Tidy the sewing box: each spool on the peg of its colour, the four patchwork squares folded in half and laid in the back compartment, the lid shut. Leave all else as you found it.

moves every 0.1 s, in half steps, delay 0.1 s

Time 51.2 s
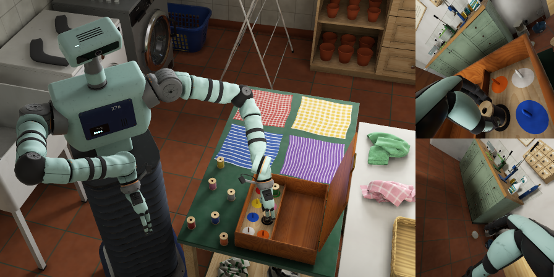C544 R430823489499600500540500408081t513490603i518589604m503590605e361746479 L536872527500600499470500595025t513482605i518445606m503443605e516797615

Lt500502500i500497500m500497500
Lt500502500i500497500m500497500
Lt500506500i500489500m500492500
Lt500504500i500491500m500494500
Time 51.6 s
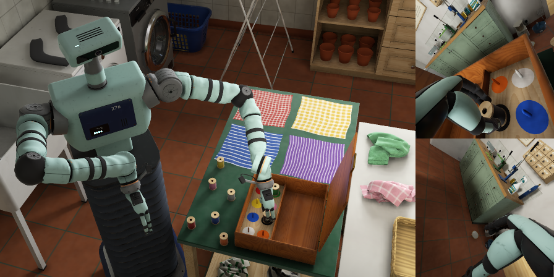C544 R430823489499600500540500408081t513490603i518589604m503590605e361746479 L536872527500600499470500595030t512484605i518442606m503440605e516797615

Li500493499
Li500498499
hold
hold
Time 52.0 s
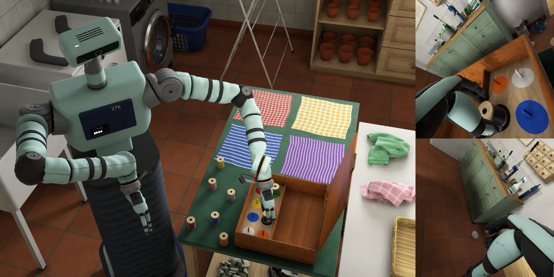C544 R430823489499600500540500408081t513490603i518589604m503590605e361746479 L536872527500600499470500595041t512488605i518434605m503434605e516797615

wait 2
L497472501t501501500i500499500m500498500
L496448500
L486438496
L473442491500502500500
